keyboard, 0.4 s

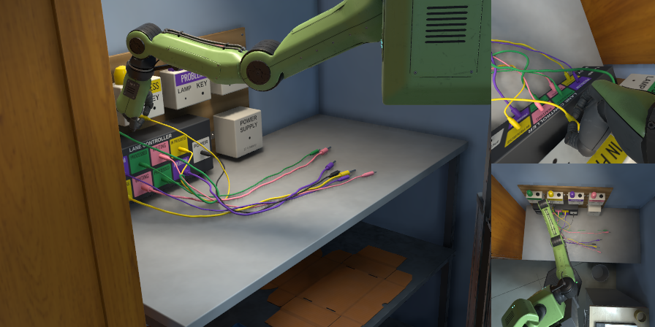R -277 415 1427, 0 67 74, -51 63 -58, 0, tips 18 35 107, 19 57 108, 7 44 65, -10 42 57. Base. Camera 1455, -2 36 93, 100 6 0

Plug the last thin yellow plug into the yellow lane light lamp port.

> a1 w1 x1
